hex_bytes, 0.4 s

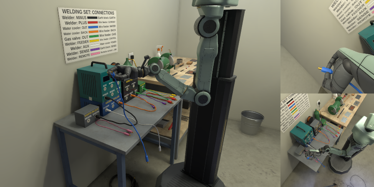R -150 291 976, -53 17 -83, -85 -11 52, 3, tips 21 40 127, 24 69 130, 8 54 75, -14 52 67. Base. Camera 1480, 0 37 93, 100 0 0

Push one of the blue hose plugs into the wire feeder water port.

9FF8E575D5508EE80DFFF800800800800800800800800800800800800800800800
